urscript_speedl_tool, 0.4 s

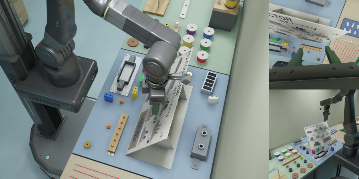R 68 879 536, 0 100 -1, 1 -1 -100, 63. Base. Camera 1188, 0 83 56, 100 0 0

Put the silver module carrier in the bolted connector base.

speedl(in_tool([0.259, -0.080, -0.011, 0.00, 0.01, -0.28]), a=5)
rq_move(108)
set_base([0.000, 0.000, 0.000])
